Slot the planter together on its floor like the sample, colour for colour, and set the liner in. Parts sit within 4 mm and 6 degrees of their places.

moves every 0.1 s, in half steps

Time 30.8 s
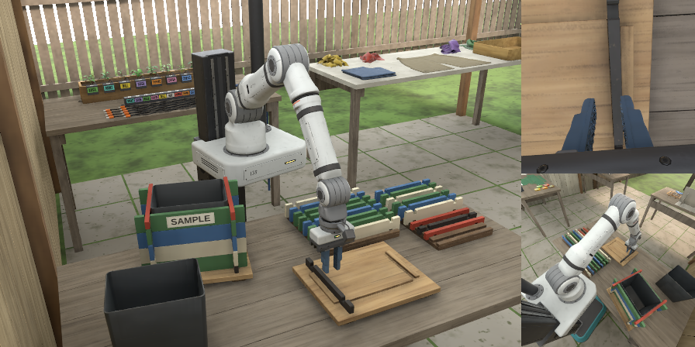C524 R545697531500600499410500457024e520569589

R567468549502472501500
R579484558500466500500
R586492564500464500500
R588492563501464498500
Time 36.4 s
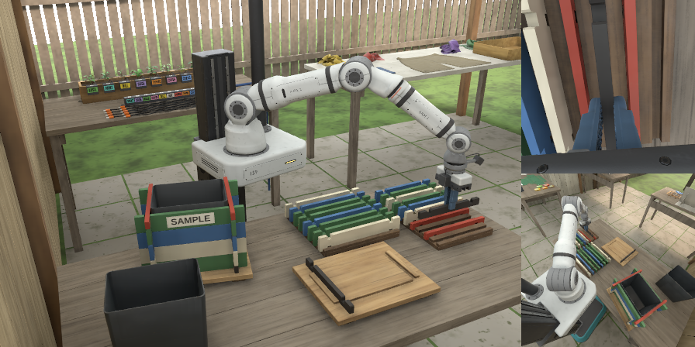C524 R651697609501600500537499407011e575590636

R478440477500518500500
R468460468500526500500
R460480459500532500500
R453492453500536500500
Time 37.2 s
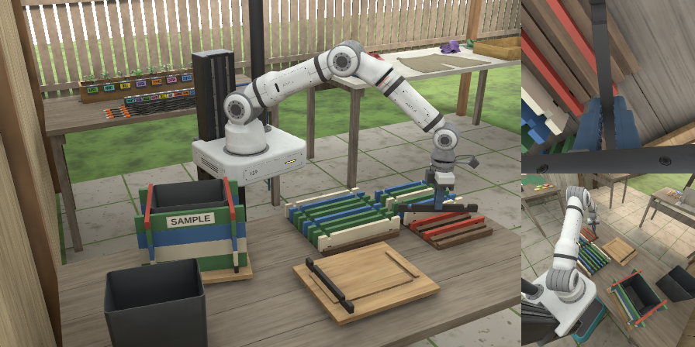C524 R633687590500600500488500401011e565576627

R452498451500538500500
R450496450500538500500
R452498451500538500500
R452498451500538500500
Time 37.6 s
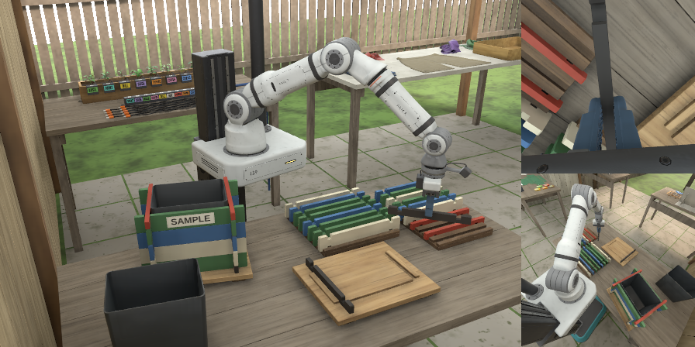C524 R623687579501600500461500408011e560573621

R452498451500538500500
R452496451500538500500
R452496451499538502500
R452496451499538502500
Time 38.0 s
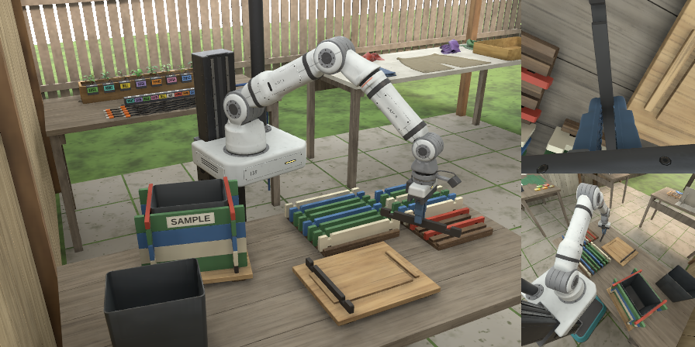C524 R613686569500600500437500423011e555571615

R452498451500538500500
R452498451500538500500
R452496451500538500500
R451496453500538500500
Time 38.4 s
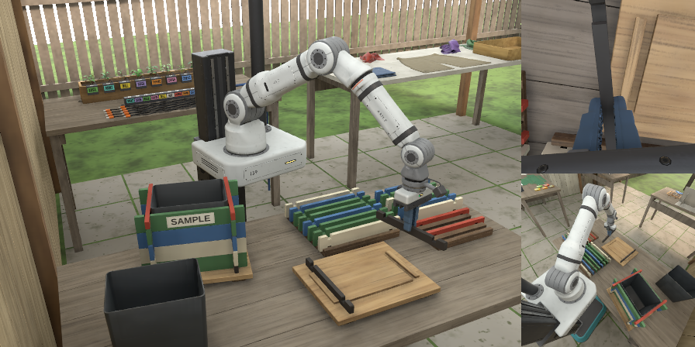C524 R604686559500600500419500441011e549570609

R456498456498534499500
R463498462498528499500
R474498474500520500500
R484498485500514500500
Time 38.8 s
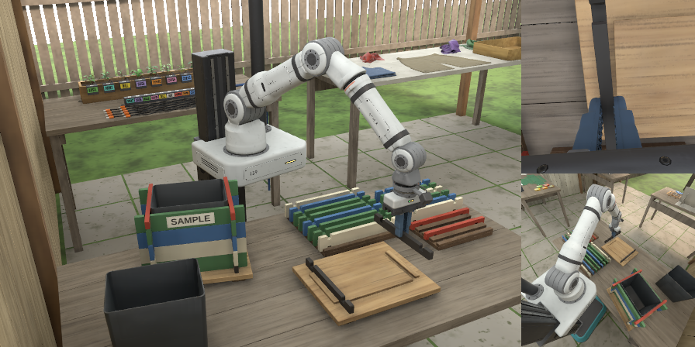C524 R596685551501600500408501460011e545570605

R492500493
hold
hold
hold
R500506500
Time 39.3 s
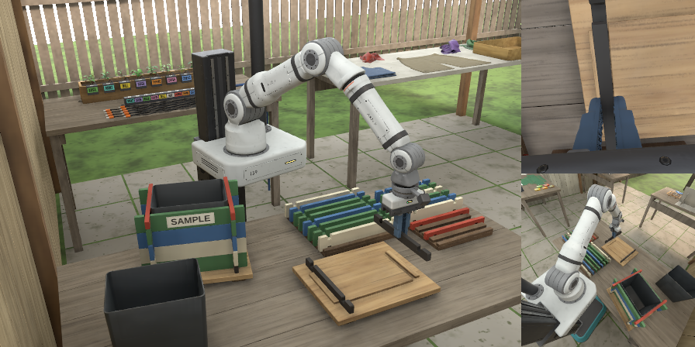C524 R595685550501600499408500462011e544570604

R500514500
R500530500
R500544500
R500554500
